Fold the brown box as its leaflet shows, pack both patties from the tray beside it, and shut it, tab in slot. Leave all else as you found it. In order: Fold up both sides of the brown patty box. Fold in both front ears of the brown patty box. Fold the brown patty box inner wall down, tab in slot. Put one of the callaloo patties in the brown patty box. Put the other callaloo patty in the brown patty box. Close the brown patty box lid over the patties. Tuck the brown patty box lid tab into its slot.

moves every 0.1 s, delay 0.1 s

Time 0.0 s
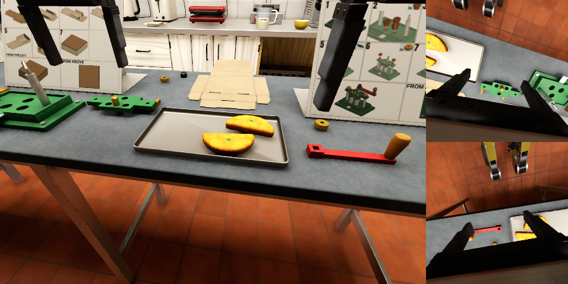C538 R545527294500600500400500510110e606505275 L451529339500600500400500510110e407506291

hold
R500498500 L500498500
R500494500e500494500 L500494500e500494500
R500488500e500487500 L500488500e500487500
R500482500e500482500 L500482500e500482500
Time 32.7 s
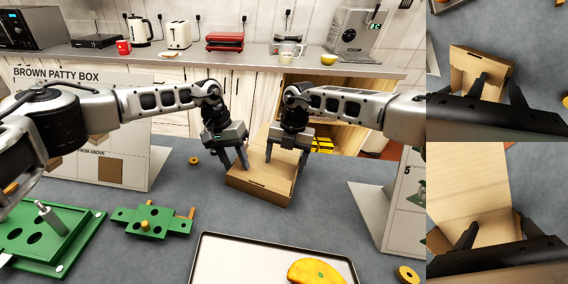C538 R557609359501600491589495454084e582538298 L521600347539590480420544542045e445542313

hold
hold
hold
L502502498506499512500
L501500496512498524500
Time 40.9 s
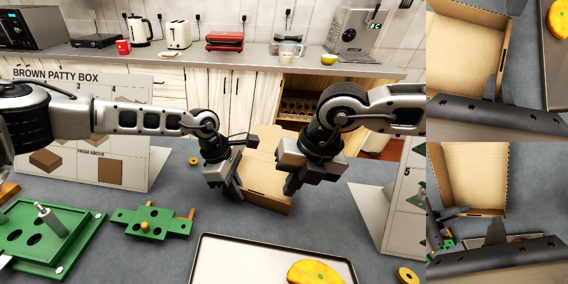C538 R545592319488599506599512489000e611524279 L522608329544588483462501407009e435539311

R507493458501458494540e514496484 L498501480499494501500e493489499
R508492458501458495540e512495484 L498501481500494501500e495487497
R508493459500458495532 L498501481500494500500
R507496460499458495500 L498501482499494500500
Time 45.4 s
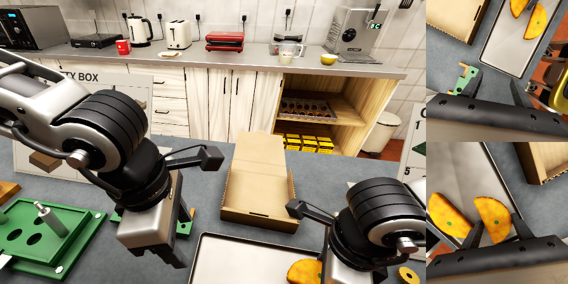C538 R553609284500600500547500588062e620532270 L492583290525597501503500400060e411504293

R500500500
L501500500500500500500
R500500500500500500497 Le501497499
R500500500e499497501 L500500500
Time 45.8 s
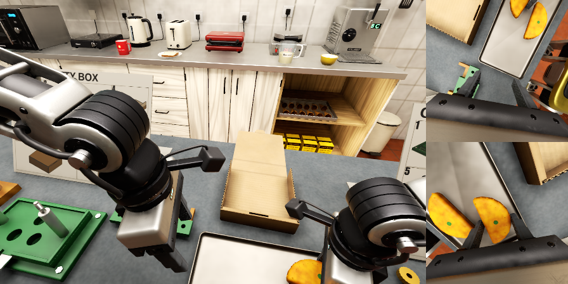C538 R553609284500600500547500588056e620532270 L492583290524597501502500400069e412504293

R500500500500500500497
hold
R500500500500500500497
hold
R500500500500500500497
R500497500
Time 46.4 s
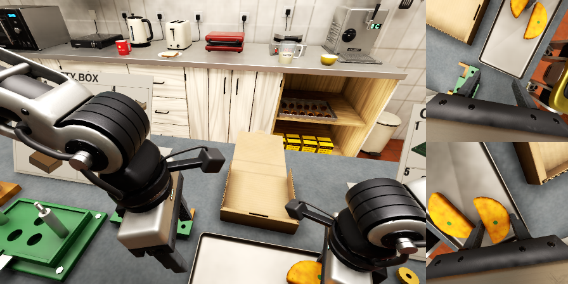C538 R553609284500600500547500588055e620531270 L492584290524597501502500400069e412504293

R500482500500500500497
R500465501
R500458500
R500460499
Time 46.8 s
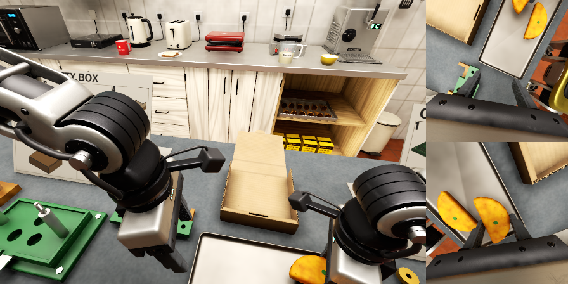C538 R553601284500600500547500588054e621528268 L492584290524597501502500400069e412504293

R500475500500500500497
Re501493497
hold
R500500500
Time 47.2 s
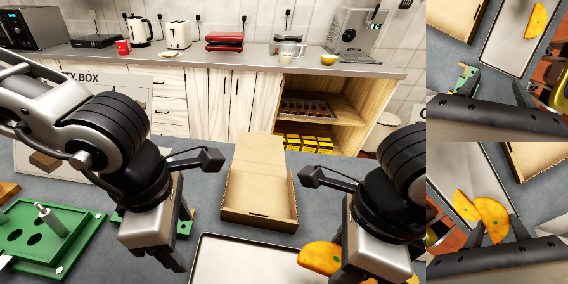C538 R553590284500600500547500588054e621522265 L492584290524597501502500400069e412504293

hold
hold
R489500522500498500500
R478500543500495500500 L503501498
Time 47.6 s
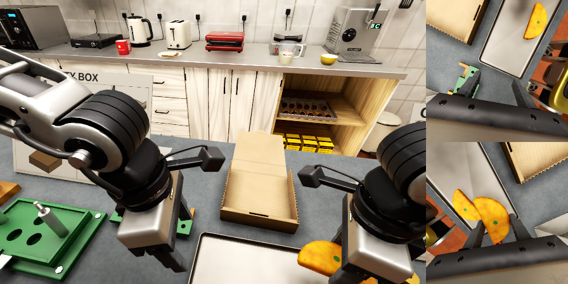C538 R553590285500600500547500588054e621522265 L492583290524597501502500400069e412503293

R472500552500493500500 L521505491500497500500
R473500551500493500500 L541508482500493501500
R474500551500494501500e466498531 L551510477499492502500e574485519
R474500551501494501500 L551511476499492501500
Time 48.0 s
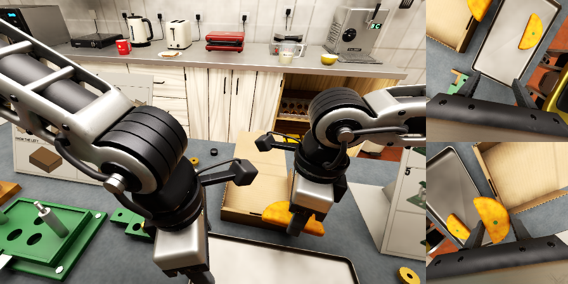C538 R541590307500600499538500592054e609521280 L504586285523597502508500400069e425500298

R476501545501494500500 L550511476500492500500
R480502537501495500500 L551510476500492500500
R489504522 L552510476500492500500
R496505508 L549511478500492500500e561506488
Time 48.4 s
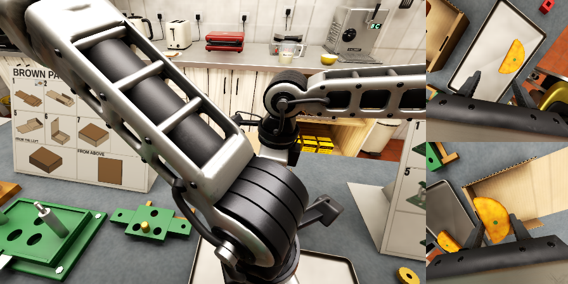C538 R532591324500600500531500595054e595522290 L526591274521598504520500402069e457498301

L536513484500494500500
R500501500 L520516491500496500500
L508518497
L503518499
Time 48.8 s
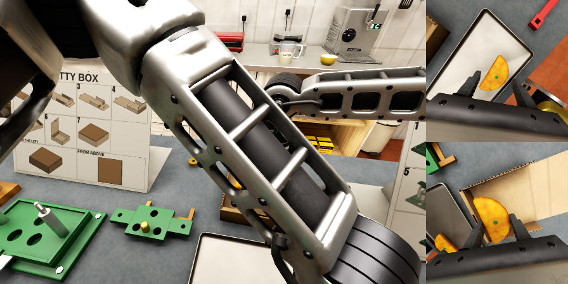C538 R531592325500600500531500595054e594523291 L539597268520598506528500404069e477502297

L501511500
hold
hold
hold
R501516500 L502502500500499500500
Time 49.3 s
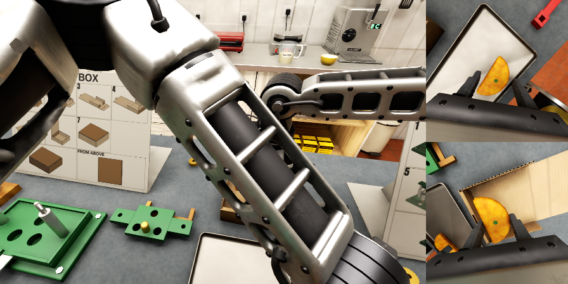C538 R531592325500600500531500595054e594523291 L540601268520598506528500404069e480504297

R501532499 L504504501500497500496e502508503
R501535499 L504505501500496500500e502512505
R500528500 L504505501500497500500e501510505
R500520500 L503507500e503512504
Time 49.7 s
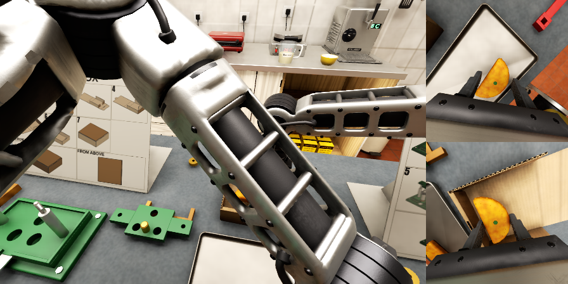C538 R532604325500600500531500595054e593530293 L541603268520598506532500405065e481508298

R500513500 L501511500500499500500e502514505
R500506500 L500513500e502515505
L499512500e502514504
R500500500 L500507500e501509503
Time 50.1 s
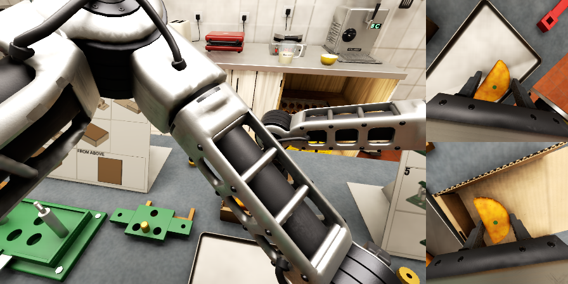C538 R532609325500600500531500595054e593532293 L542607268520598506533500406065e482513300

hold
hold
R500500500500500500509 L500500500500500500497
hold
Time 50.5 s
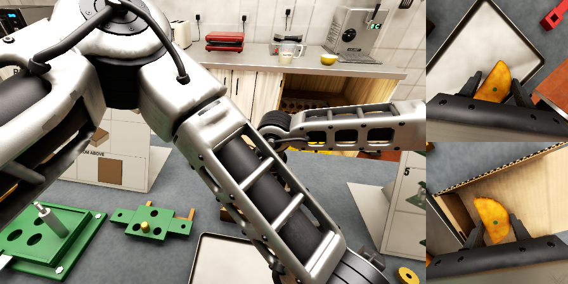C538 R532609325500600500531500595054e592532293 L542609268520598507533500406065e482515301

L500500500500500500497
hold
L500500500500500500497
hold
R500497500 L500498500500500500497
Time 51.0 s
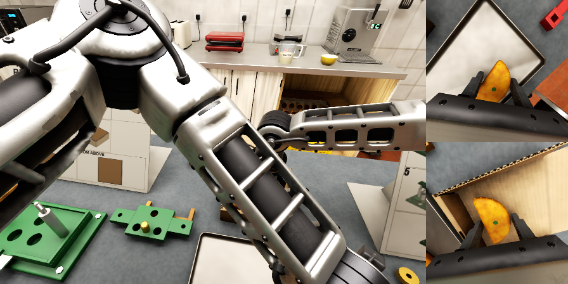C538 R532609325500600500531500595063e592532293 L542609268520598507533500406057e482515301

R500481500 L500488500
R502465499 L499477501500500500497
R509464493500499502500 L496473504
R519474486500498504497 L492475508500500500497
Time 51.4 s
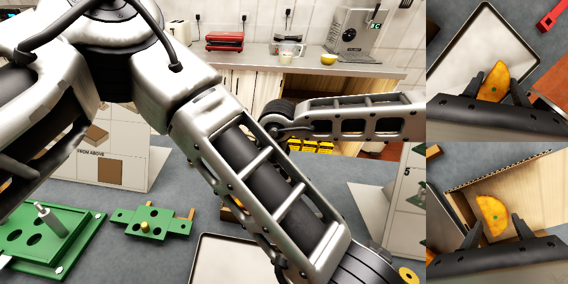C538 R532601325500600500531500595063e594528292 L542604269520598507533500406056e480513301

R531485480501497507507 L491476510
R538493475502496508497e549501460 L491478510500500500497
R542496472502496509500e548503452 L495487506
R542497471502496509497 L498495502
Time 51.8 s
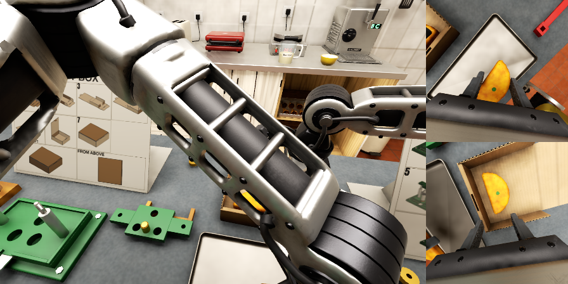C538 R544594317491600502527500596056e611526280 L538593272520598507533499406055e471507302

R542497471502496509500
R539497474502497508497
R523498484
R508500495500499501497
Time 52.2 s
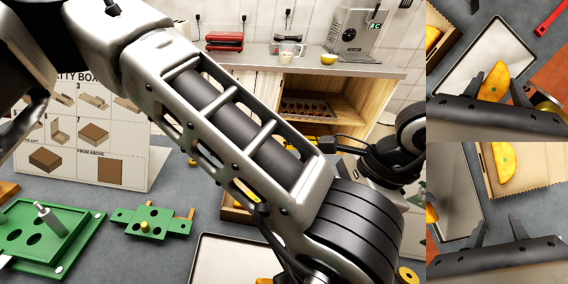C538 R562592305477597505522500598050e628530254 L537592273520598507533500406055e470507302

hold
R500501500499500500497
R500500500
R500500500500500500497
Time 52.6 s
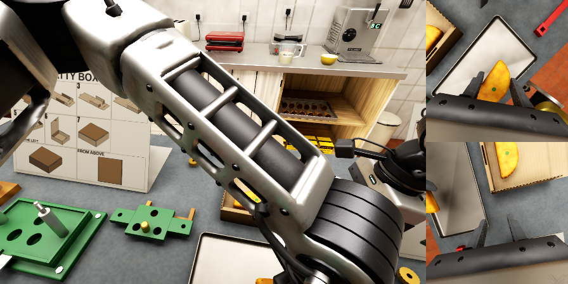C538 R564592303476597505521500598044e630531251 L537592273520598507533500406055e470507302

L497500503
R500500500 L481499513
L464499525
L460498533500501500500
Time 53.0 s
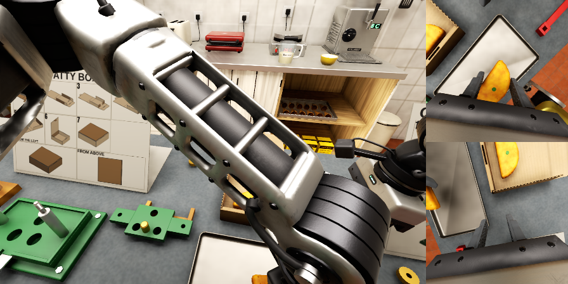C538 R564592303476597505521500598041e629531251 L534592275520598507533500406055e466506303

L466498537500503501500e453500504
R500500500500500500503 L479498544500505501500
L491498551500507500500
R500500500500500499497 L496499554500508500500
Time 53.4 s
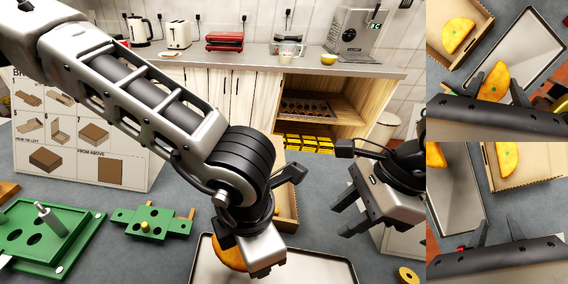C538 R564592303476597505521500598044e630531251 L520591292520598506529500404055e446507306

L499499553500508500500
R500500500500500500500 L509499546501505500500
L519500540
L524501536
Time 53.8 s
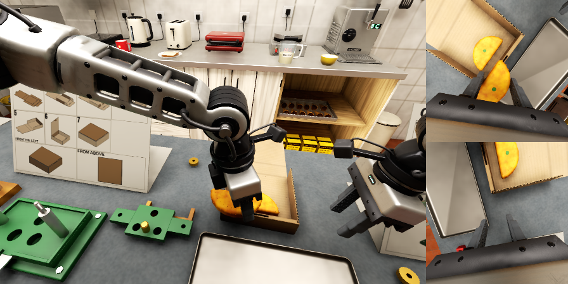C538 R564592303477597505521500598041e630531251 L520591314521598503519499402055e441515308

L525502535
R500500500500500500503 L524501535
L525501535
R500500500500500500497 L525501536
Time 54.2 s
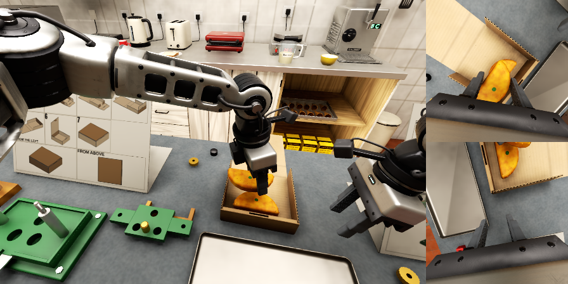C538 R564592303476597505521500598045e629531251 L531591330521598504519500402055e451521310

L523501533
L514500520
L505500506
hold
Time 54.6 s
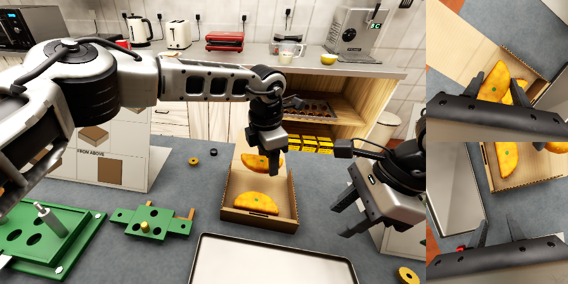C538 R564592303476597505521500598042e629531251 L539592343520598503519500402055e463527310

hold
hold
R500500500500500500503
hold
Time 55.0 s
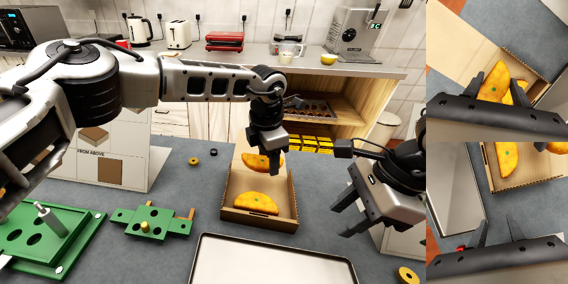C538 R564592303476597505521500598042e629531251 L539592343521598504519500402055e464527310

R500500500500500500497
hold
L500502500500500500490
L500516501500500500490
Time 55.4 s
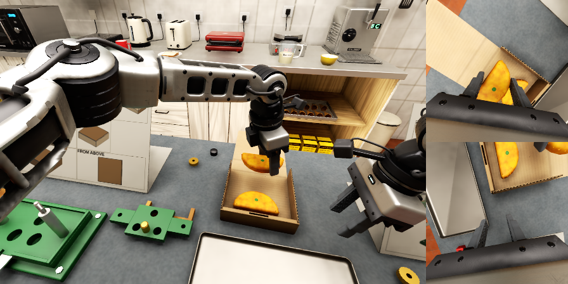C538 R564592303476597505521500598042e629531251 L539592343521598504519500402055e464527310

L499531502500501500490
L499533501500501500490
R500500500500500500503 L500527501500500500490e505512500
L500519500500500500490
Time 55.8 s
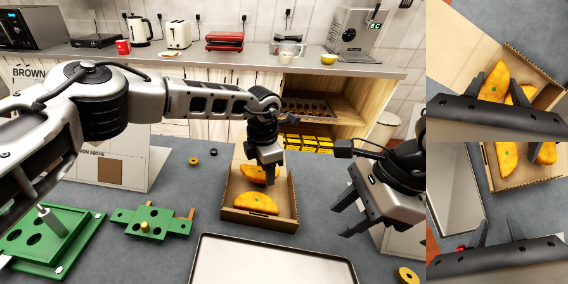C538 R564592303476597505521500598042e629531251 L539604343521598504518500402053e464532310

R500500500500500500497 L500512499500500500515
R500500500 L500506500500500500513
hold
hold
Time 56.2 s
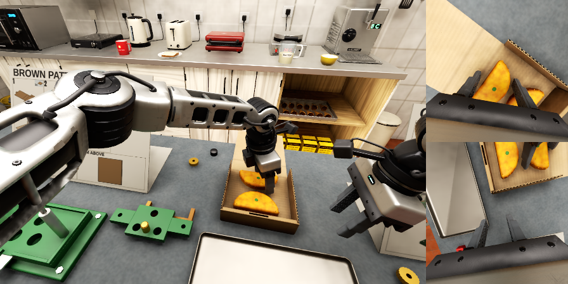C538 R564592303476597505521500598042e629531251 L539609343521598504518500402068e466535310

hold
hold
R500500500500500500503
hold
